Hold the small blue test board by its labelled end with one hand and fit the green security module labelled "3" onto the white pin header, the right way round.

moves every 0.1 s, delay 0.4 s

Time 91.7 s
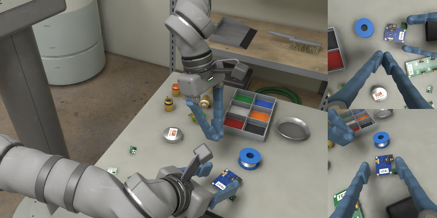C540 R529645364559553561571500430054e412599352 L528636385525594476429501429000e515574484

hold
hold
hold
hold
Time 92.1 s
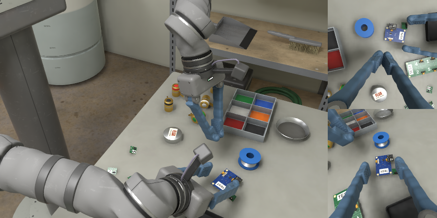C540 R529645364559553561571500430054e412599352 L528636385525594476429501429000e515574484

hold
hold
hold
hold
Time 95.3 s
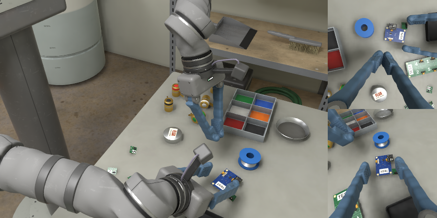C540 R529645364559553561571500430054e412599352 L528636385525594476429501429000e515574484

hold
hold
hold
hold
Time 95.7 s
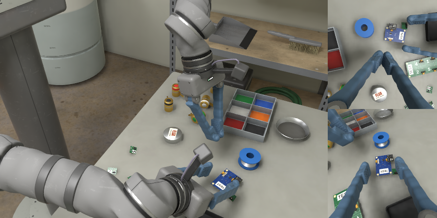C540 R529645364559553561571500430054e412599352 L528636385525594476429501429000e515574484

R496497497 L501501495500499500519
R492493492 L503503489
R484486484 L506505477499497500500
R477480477 L509508467499495499500
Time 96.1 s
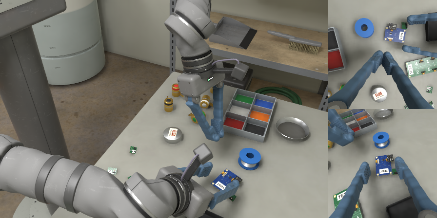C540 R529645364559553561571500430054e412599352 L528636385525594476429501429000e515574484

R472475472 L513511458499494499500e482498456
R470474471 L514512453499493499500e477496449
R475478475 L515513453499493498500
R481483482 L513515457498494498500
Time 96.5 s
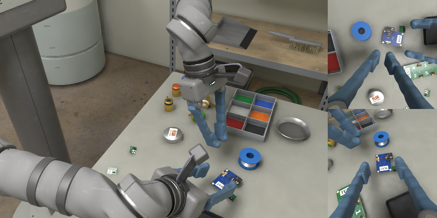C540 R525641360560553560571500430054e408599348 L529637379525594476431500427019e512574478

R489490490 L511517464498495498500
L509518473
L506515482499497499500
L504512488
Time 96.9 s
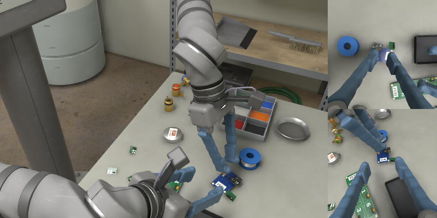C540 R517634351560553560571500430054e400597342 L534641365528593478437500422019e505574462

hold
hold
hold
R500500500
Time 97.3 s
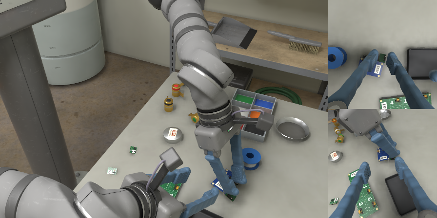C540 R515633350559553561571500430054e399597341 L536646358529593478440500420019e497576452

hold
hold
hold
hold
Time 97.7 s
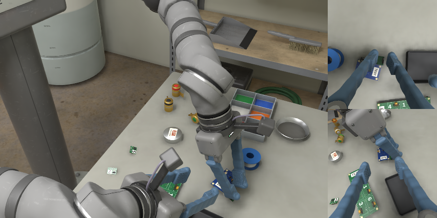C540 R515633350559553561571500430054e399597341 L537647357530593478440500420019e497576451

hold
hold
hold
hold
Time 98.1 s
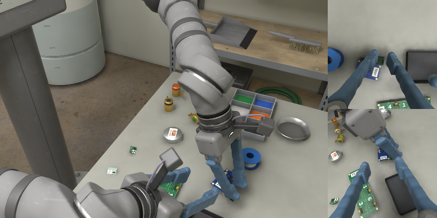C540 R515633350559553561571500430054e399597341 L537647357530593478440500420019e497576452

hold
L500505500
L500510500
L499513500
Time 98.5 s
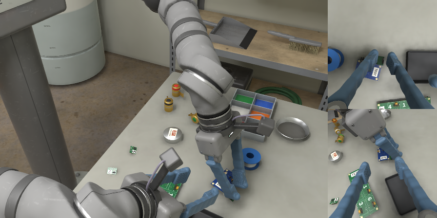C540 R515633350559553561571500430054e399597341 L537647357530593478440500420019e497576452

L499513500
L499511500
L500509500
L500506500
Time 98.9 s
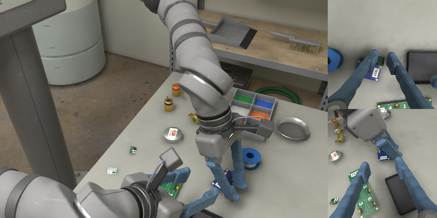C540 R515633350559553561571500430054e399597341 L537649357530593478440500420019e496578451

L500505500
hold
hold
hold
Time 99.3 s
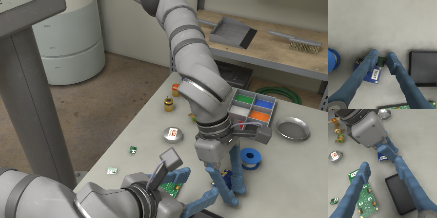C540 R515633350559553561571500430054e399597341 L537653357530593478440500420019e495579451

hold
hold
hold
hold
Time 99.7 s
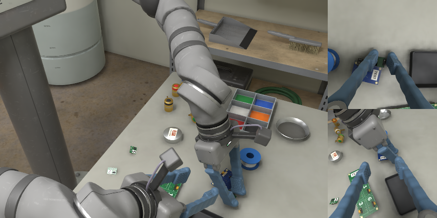C540 R515633350559553561571500430054e399597341 L537653357530593478440500420019e495580451

hold
hold
hold
hold
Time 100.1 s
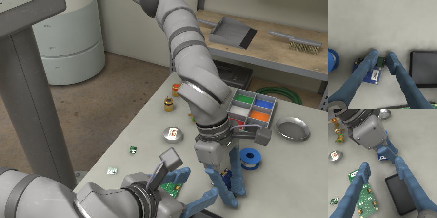C540 R515633350559553561571500430054e399597341 L536653357530593478440500420019e495580451

hold
hold
hold
L500501500500500500496
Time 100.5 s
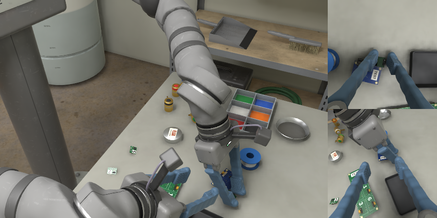C540 R515633350559553561571500430054e399597341 L536653357530593478440500420019e495580451

hold
hold
hold
hold
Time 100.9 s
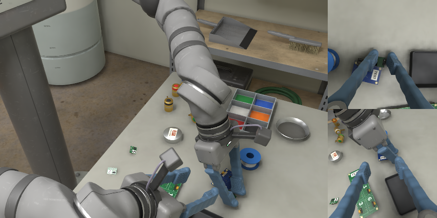C540 R515633350559553561571500430054e399597341 L536653357530593478440500420019e495580451

hold
L500501500500500500497
hold
hold
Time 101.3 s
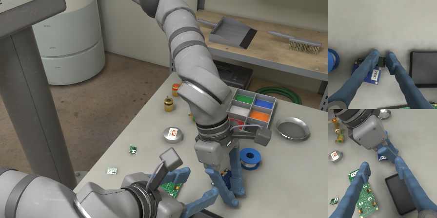C540 R515633350559553561571500430054e399597341 L536653357530593478440500420015e495580451

hold
hold
L501499500
L501497499
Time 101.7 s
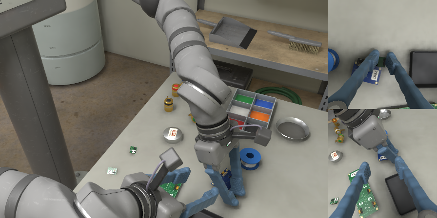C540 R515633350559553561571500430054e399597341 L536653357530593478440500420015e495580451

L501493499
L500488499
L500484499
L500483499
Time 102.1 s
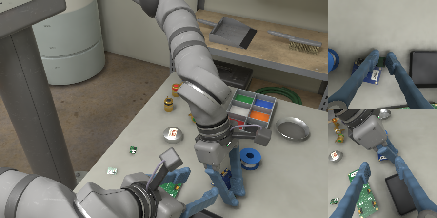C540 R515633350559553561571500430054e399597341 L537653357530593478440500420015e495579451

L500487499
L500492500
hold
hold
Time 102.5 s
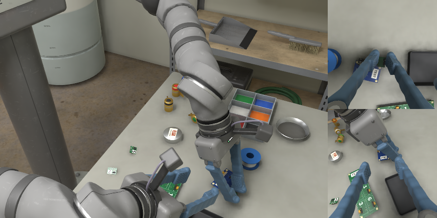C540 R515633350559553561571500430054e399597341 L537650357530593478440500420015e496578451

hold
hold
hold
hold
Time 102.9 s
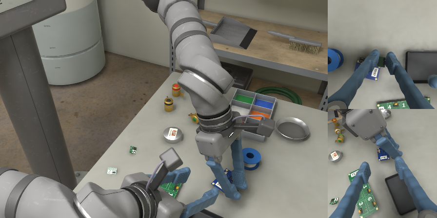C540 R515633350559553561571500430054e399597341 L537647356530593478440500420015e496576451

hold
hold
hold
L499499504500498500500
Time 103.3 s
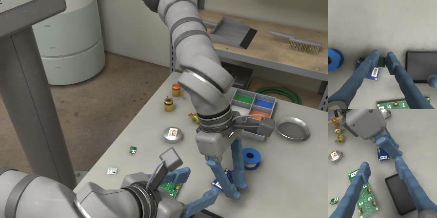C540 R515633350559553561571500430054e399597341 L537647356530593478440500420015e496576451

L498498510500495501500
L496496520500490502500e515494517
L494496531501485503500e520491523
L491497541501480504500
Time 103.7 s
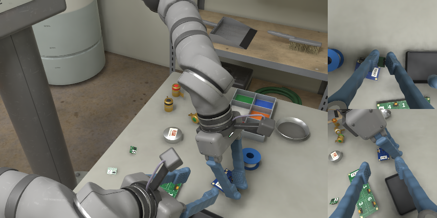C540 R515633350559553561571500430054e399597341 L537647357530593478440500420015e496576451

L490500549502476505500
L489503554502473505500
L488505556502472505500e521490532
L488506556502472504500
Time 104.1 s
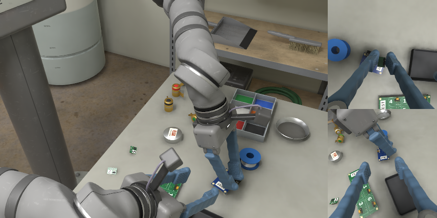C540 R515633350559553561571500430054e399597341 L535646363531593481449499414015e500575456

L489508554502472503500
L490511547502476502500
L492513538502480501500e508500517
L494515526502486501500e504499510
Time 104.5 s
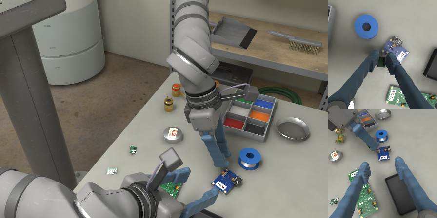C540 R515633350559553561571500430054e399597341 L531647381530595492479498402015e509572469

L496514516e502498504
L498511509501496501500e500499501
L499507504
L500504502501499500500
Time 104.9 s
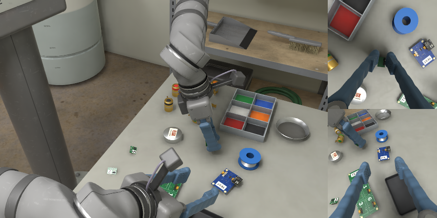C540 R515633350559553561571500430054e399597341 L528650394530595500503499400015e512572476

L500502500500499500509
hold
hold
hold
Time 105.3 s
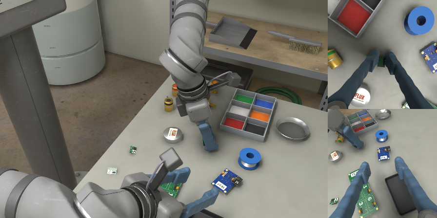C540 R515633350559553561571500430054e399597341 L528653397529596502506500400015e512572477

L500500500
L500497500
L500493500500500501500
L498488501500500505500
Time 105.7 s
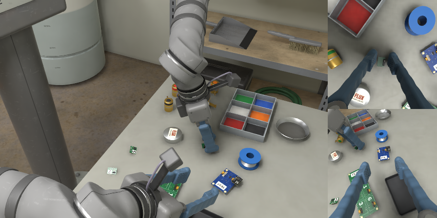C540 R515633350559553561571500430054e399597341 L527653397529596502507500400024e512572476

L497485502500500511500
L495485503499500517500
L493487503499500521500
L493490503499500520500
